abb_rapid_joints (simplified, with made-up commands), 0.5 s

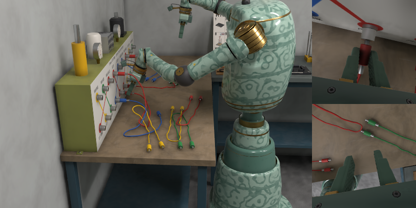R joints 94 77 -67 131 139 -124 97, 371 -324 1115, 17 1 -98, 2 -100 -1, 34. L joints 60 -1 -54 65 53 -100 80, 613 5 901, 44 0 -90, 1 -100 1, 17. Torso joints 348. Base. Camera 240 1773 1586, 12 -91 -39, -99 -12 -3
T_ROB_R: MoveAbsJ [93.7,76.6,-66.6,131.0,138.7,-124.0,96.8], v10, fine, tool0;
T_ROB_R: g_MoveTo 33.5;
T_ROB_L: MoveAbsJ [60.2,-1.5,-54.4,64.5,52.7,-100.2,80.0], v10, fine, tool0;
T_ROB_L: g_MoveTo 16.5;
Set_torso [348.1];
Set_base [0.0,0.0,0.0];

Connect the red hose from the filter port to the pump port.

T_ROB_R: MoveAbsJ [93.4,76.2,-66.7,130.4,138.4,-124.0,96.5], v10, fine, tool0;
T_ROB_L: MoveAbsJ [62.7,-3.2,-54.5,57.7,51.6,-95.3,76.1], v60, fine, tool0;
T_ROB_L: g_MoveTo 0.0;
Set_base [-0.3,0.0,0.0];
